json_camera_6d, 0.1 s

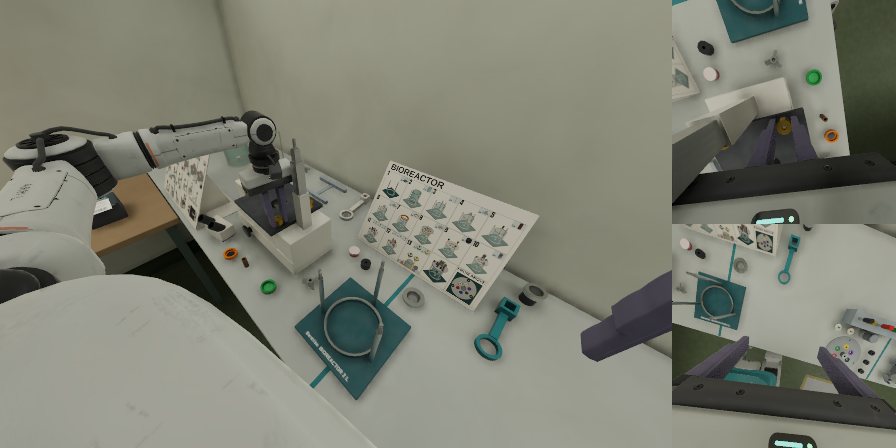R 287 131 166, 0 74 67, 81 39 -44, 128. L -168 -13 655, 0 75 67, -79 41 -46, 26. Base. Head 36 42. Camera 1369, 0 -74 -67
{"right": {"position": [0.287, 0.131, 0.166], "rotation": [0.589, -0.542, 0.600, 0.808, 0.395, -0.437], "gripper": 0.128}, "left": {"position": [-0.168, -0.013, 0.655], "rotation": [0.616, 0.525, -0.588, -0.788, 0.408, -0.461], "gripper": 0.026}, "base": [0.000, 0.000, 0.000], "head": [0.630, 0.734]}

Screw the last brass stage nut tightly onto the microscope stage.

{"right": {"position": [0.287, 0.131, 0.167], "rotation": [0.589, -0.541, 0.600, 0.808, 0.395, -0.437], "gripper": 0.128}, "left": {"position": [-0.168, -0.014, 0.655], "rotation": [0.618, 0.524, -0.586, -0.786, 0.410, -0.463], "gripper": 0.020}, "base": [0.000, 0.000, 0.000], "head": [0.629, 0.734]}
